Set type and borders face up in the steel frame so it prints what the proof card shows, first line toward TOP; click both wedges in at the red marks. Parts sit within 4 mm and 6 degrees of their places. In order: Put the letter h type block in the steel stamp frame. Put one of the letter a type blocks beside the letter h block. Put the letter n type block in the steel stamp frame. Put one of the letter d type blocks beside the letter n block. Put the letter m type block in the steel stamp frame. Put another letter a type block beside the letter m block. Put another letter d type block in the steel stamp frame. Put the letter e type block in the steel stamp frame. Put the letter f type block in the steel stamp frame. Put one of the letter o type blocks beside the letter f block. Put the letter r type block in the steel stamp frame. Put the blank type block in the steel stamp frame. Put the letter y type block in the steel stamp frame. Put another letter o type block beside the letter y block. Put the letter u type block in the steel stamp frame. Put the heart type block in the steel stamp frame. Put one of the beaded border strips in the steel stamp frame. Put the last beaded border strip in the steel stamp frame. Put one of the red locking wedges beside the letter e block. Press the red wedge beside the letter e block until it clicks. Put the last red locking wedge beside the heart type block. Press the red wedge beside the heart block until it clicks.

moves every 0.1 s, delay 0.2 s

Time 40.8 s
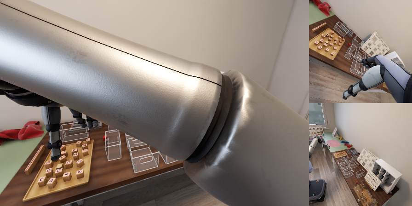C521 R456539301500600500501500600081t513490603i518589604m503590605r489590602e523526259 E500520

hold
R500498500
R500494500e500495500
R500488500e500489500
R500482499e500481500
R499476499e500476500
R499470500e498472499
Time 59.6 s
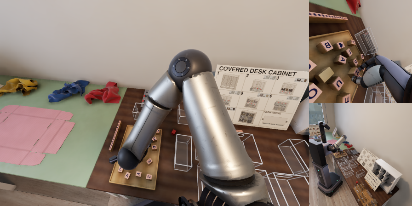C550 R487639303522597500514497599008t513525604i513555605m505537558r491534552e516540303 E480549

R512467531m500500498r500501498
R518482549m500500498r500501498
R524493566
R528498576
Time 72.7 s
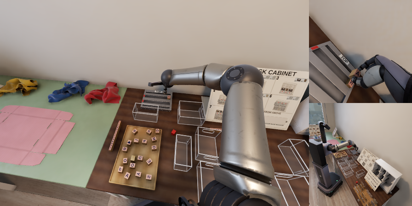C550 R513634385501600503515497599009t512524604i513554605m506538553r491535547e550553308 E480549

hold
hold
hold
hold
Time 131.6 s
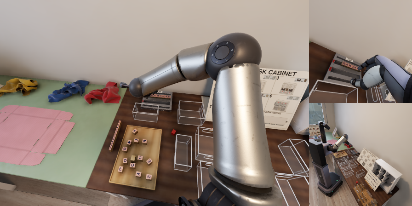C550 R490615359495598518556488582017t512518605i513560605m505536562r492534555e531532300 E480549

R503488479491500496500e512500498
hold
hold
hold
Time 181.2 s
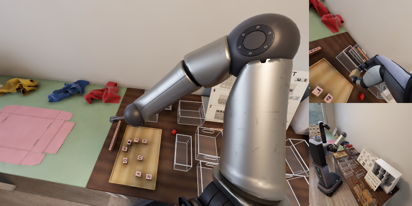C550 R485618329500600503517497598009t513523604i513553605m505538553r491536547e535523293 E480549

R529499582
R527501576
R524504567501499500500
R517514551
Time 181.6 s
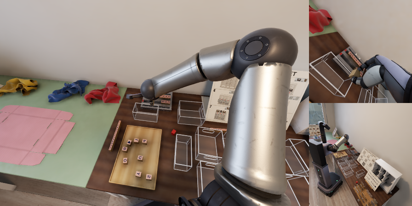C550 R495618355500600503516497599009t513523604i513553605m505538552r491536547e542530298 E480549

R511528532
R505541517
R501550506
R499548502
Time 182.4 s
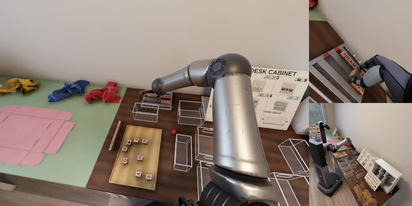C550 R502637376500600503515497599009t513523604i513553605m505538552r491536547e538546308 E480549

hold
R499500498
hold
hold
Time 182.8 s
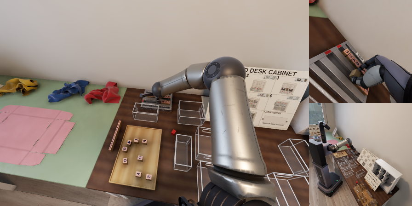C550 R502640376500600503515497599009t513523604i513553605m505538552r491536547e537548309 E480549

hold
R500501499499501499500
R501503498498502498500
R503504498
R503505498
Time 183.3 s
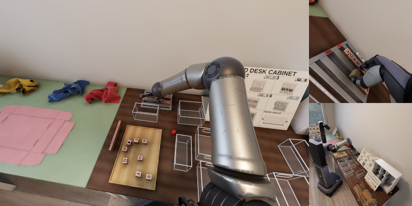C550 R502641375500600503515497599009t513523604i513553605m505538552r491536547e537548309 E480549

R504505498500501500500
R504505498
R503505498
R502505499
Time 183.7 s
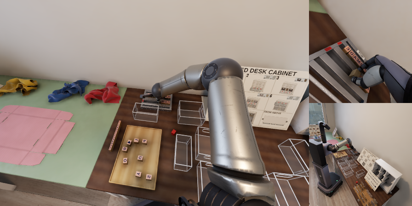C550 R504643375502600502517498599009t513523604i513553605m505538552r491536547e537549309 E480549

R501504499
R500502499
hold
hold
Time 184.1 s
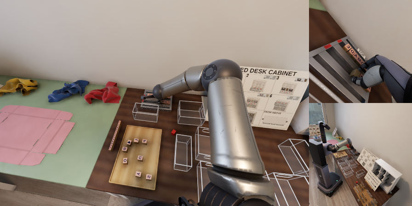C550 R504644375501600502517498599009t513524604i513553605m505538552r491536547e537550310 E480549

Rt501508498i501492498
R499499499t500502500i500498500
R499498499t500499500i500501500
R499496499t500497500i500502500
R500488499501500500500t500496500i500503500
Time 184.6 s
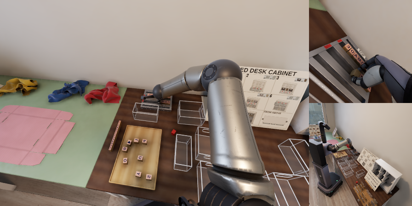C550 R504644375501600502517498599010t513523604i513554606m505538552r491536547e537550310 E480549

R500477498502500501500t500495500i500505500m500500501r500500501
R499460494502502501500t500497500m500499505r500499504
R497447487501505501500m500498506r501498506
R492445472501513500500m500499506r501498506
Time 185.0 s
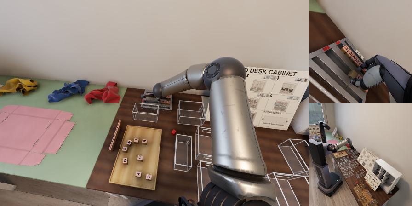C550 R504641375501600503517497598017t512519605i513558606m505538553r491536547e538548309 E480549

R488453455500521500500m500500505r500499505
R483470436500529499500m500500502r500500503
R481485424499535499500m500500502
R479494417499539499500m500500502r500500501
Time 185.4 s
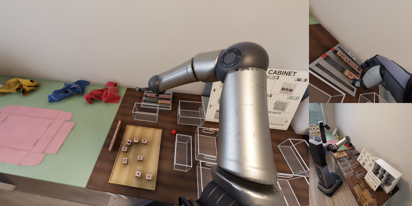C550 R502625366500600504531496595018t512518604i513560606m505536560r492533554e540537303 E480549

R479498414499541499500
R479500413500541499500
R478500412500541499500
R478500412500541499500
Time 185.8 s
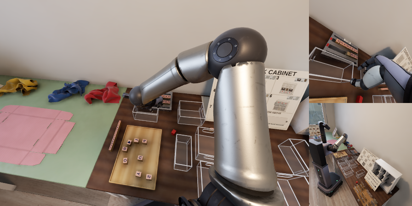C550 R496622341502600503567497574018t512518604i513560606m505536562r492534555e531529298 E480549

R478500412499542500500
R478500412499542500500
R478501412499541500500
R479501414499540499500
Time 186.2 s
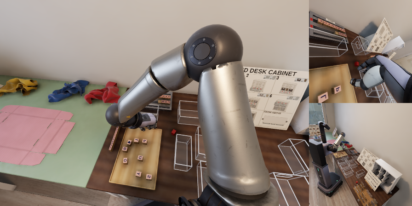C550 R489622314502600502592497538018t512518604i513560606m505536562r491534555e519527295 E480549

R480502418499538499500
R483507431498533500500
R487516447498526500500
R492529467499516500500
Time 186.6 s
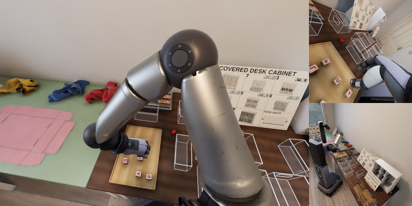C550 R482623288504600501600497496018t512518604i513560606m505536562r491534555e509527292 E480549

R495540482499509500500
R497539492
R499532497e488526513
R499519499e496518511
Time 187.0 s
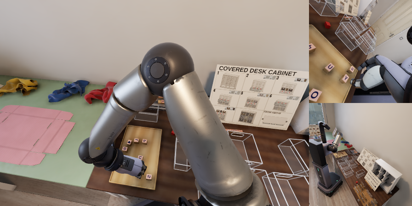C550 R480632277504600500598496478018t512518604i513560606m505536562r491534555e501532292 E480549

hold
hold
hold
hold
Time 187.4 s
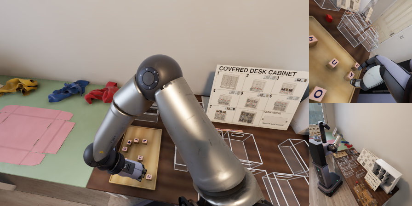C550 R479638277504600499597496477018t512518604i513560606m505536562r491534555e498539295 E480549

R501504500
R501509500500499500500
R501514500
R500516500
R500515500
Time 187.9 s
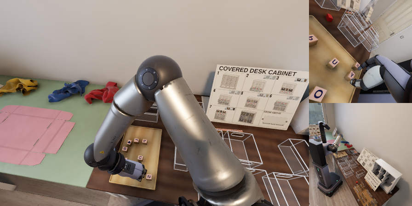C550 R480639277504600499597496478018t512518604i513560606m505536562r491534555e498540296 E480549

R500512500
hold
hold
hold
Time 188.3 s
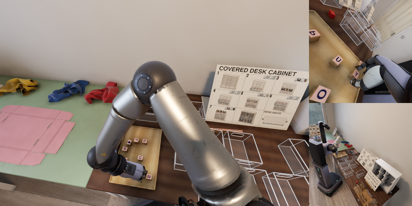C550 R480644277504600499598496478018t512518604i513560606m505536562r491534555e496543296 E480549

hold
R500500499t500504500i500494500
Rt500505500
Rt500505500i500493500
Rt500505500i500493500
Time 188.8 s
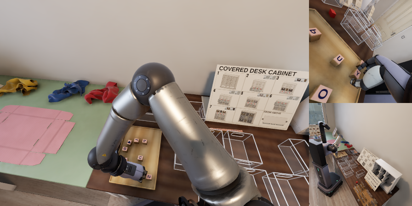C550 R480645277503600499598496478017t512518604i513560606m505536562r491534555e495544297 E480549

Rt500502500
Rt501504499i501494498
Rt501508498i502491497m500500498r500500498
Rt501512496i502488495m500500497
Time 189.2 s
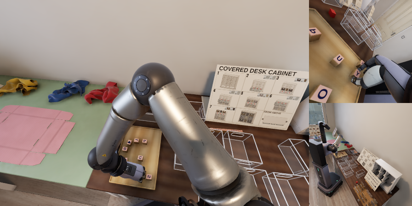C550 R480645277504600499598496478010t512522605i513554607m505536562r491534555e495544296 E480549

R500498500i502489496r500500497
R500489500t501513496i502488496m500500497
R500476500t501513497m500500497r500500498
R500459500t501512497r500500498
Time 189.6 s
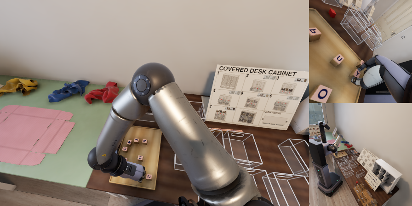C550 R480645277503600499598496478009t513522604i513552605m505536560r491534553e495544296 E480549

R500446501
R501444505500497500500m500500497r500500498
R502451514500493500500
R506467532500484500500i501488496r500501498
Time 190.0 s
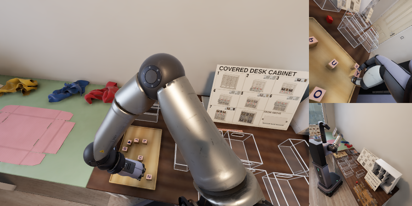C550 R480635277503600499598497478009t513523604i514552605m505537557r492534551e500537296 E480549

R509482551500476499500m500501498r500501498
R512493568501468499500e522495505
R514498579501463499500e523498507
R515499585501459500500t502512497r500501499e527499508
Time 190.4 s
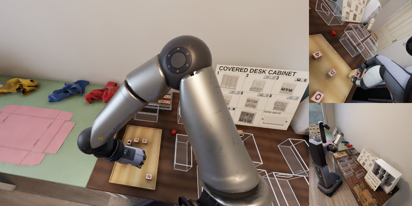C550 R481622285503600499600497492009t513523604i514552605m505537554r491534549e509530295 E480549

R515499587501458500500
R516499588501457500500
R516499588501457499500
R516499588501457499500
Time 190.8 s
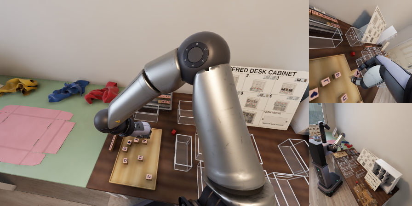C550 R486622311503600500594497533010t513523604i514552605m505538553r491535547e518530298 E480549

R516500588501457499500
R516500588501457500500
R516502587502458500500
R516511583502460500500
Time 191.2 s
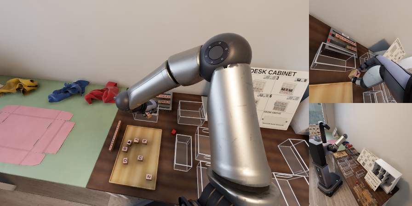C550 R490622338502600501570497571010t513523604i514552605m505538553r491536547e529532301 E480549

R514522576502463500500
R511537560501471500500
R508546542501479500500
R504544523501488500500
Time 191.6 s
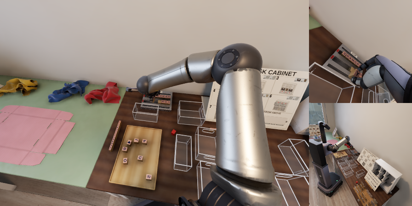C550 R495624365501600502533497594010t513523604i514552605m505538553r491536547e538539305 E480549

R501534510
R500520502
R499509500501499501500
hold
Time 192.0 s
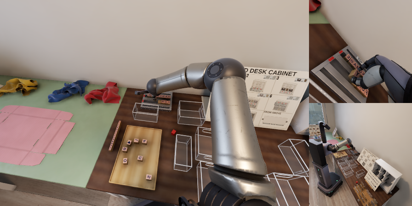C550 R498638376501600503515497599010t513523604i514552605m505538553r491536547e538550309 E480549

hold
hold
hold
hold
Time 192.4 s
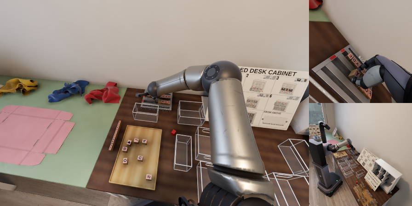C550 R497640376500600503515497599010t513523604i514552605m505538553r491536547e538551310 E480549

R499499498
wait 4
R501500499
R503502499500501499500
R504504499500502499500
R505505499
R504505498
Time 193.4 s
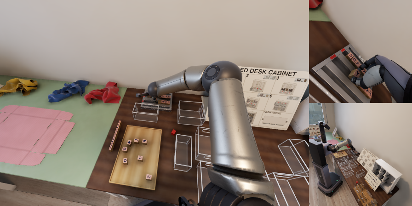C550 R498641376501600503515497599010t513523604i514552605m505538553r491536547e538551310 E480549

R504505498
R504505498
R503505498
R502505499
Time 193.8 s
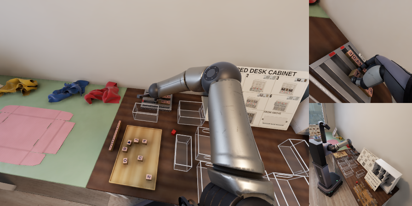C550 R500643376501600503516496599010t513523604i514552605m505538553r491536547e538552310 E480549

R500504499
hold
hold
hold
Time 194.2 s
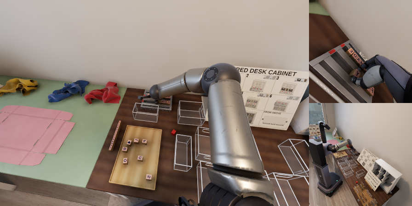C550 R500645376501600503516497599010t513523604i514552605m505538553r491536547e538553310 E480549

R499498499t501510498i501491498
Rt500504499i500496499
R500497499t500499500i500501500
R500495499t500498500i500502500
R500489499t500497500i500503500
